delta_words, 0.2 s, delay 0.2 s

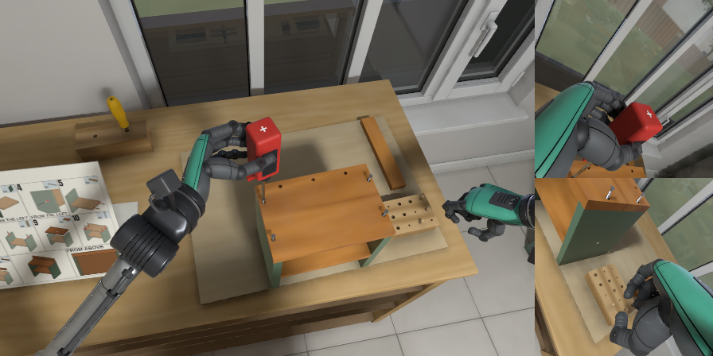R 401 692 287, 0 100 -1, -74 0 67, 10, tips 17 29 106, 18 65 108, 7 43 74, -10 41 66, -21 39 59. L -9 461 323, 89 24 38, 39 1 -92, 36, tips 18 -20 125, 22 -71 126, 5 -71 125, -12 -71 121, -27 -65 109. Base. Camera 880, 1 87 50, 100 -1 0

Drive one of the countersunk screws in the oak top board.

R away 1 tipaway 0 open 1t500500500i500500500m500500500r500500499l500500500 L right 1 down 12 away 2 tipnear 1 close 15t501462486i499521494m500512497r500504499l500501500 B500500500
